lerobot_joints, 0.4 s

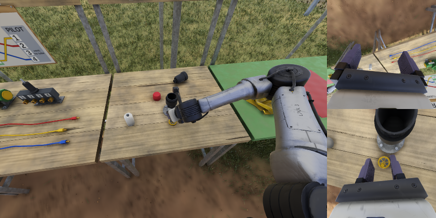R joints 95 67 -112 133 -136 71 87, 464 -310 85, 56 -10 -82, -18 -98 0, 42. L joints 3 124 13 107 127 -90 137, 380 441 385, 5 -2 -100, 90 43 4, 94. Torso joints 298. Base. Head -39 53. Camera 218 -47 589, 47 -38 -79, -63 -78 0
{"right_j1.pos": 95.4, "right_j2.pos": 67.2, "right_j3.pos": -112.0, "right_j4.pos": 132.8, "right_j5.pos": -136.3, "right_j6.pos": 71.2, "right_j7.pos": 87.1, "right_grip.pos": 44, "left_j1.pos": 2.6, "left_j2.pos": 124.1, "left_j3.pos": 12.8, "left_j4.pos": 107.4, "left_j5.pos": 127.2, "left_j6.pos": -89.8, "left_j7.pos": 136.8, "left_grip.pos": 100, "t1.pos": 297.7, "forward.pos": 0.0, "left.pos": 0.0, "turn_left.pos": 0.0, "pan.pos": -39.0, "tilt.pos": 52.6}

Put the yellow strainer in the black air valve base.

{"right_j1.pos": 92.7, "right_j2.pos": 66.3, "right_j3.pos": -112.4, "right_j4.pos": 130.5, "right_j5.pos": -139.0, "right_j6.pos": 69.2, "right_j7.pos": 87.8, "right_grip.pos": 44, "left_j1.pos": 2.7, "left_j2.pos": 124.1, "left_j3.pos": 12.8, "left_j4.pos": 107.4, "left_j5.pos": 127.2, "left_j6.pos": -89.7, "left_j7.pos": 136.8, "left_grip.pos": 100, "t1.pos": 297.7, "forward.pos": 0.0, "left.pos": 0.0, "turn_left.pos": 0.0, "pan.pos": -38.9, "tilt.pos": 52.6}
